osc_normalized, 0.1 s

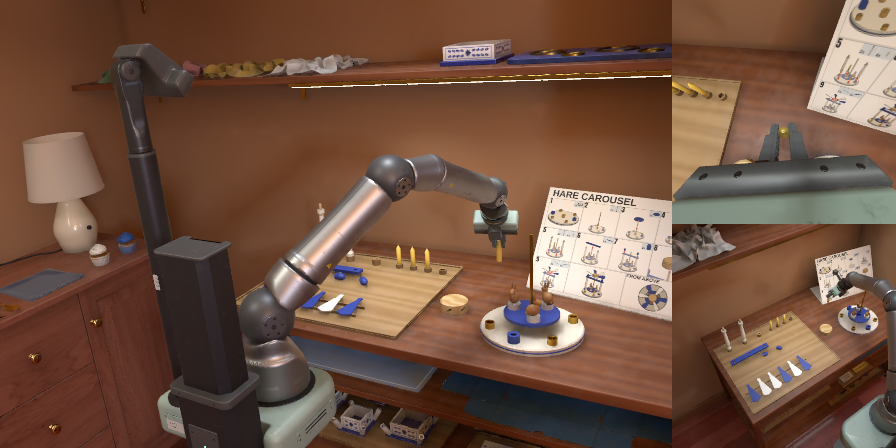R 740 -253 951, 57 12 -82, 20 -98 0, 13. Camera -850 -786 1594, 79 53 -32, 52 -85 -10

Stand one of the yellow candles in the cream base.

[-0.057, -0.121, 0.048, 0.001, 0.000, -0.020, 1.00]
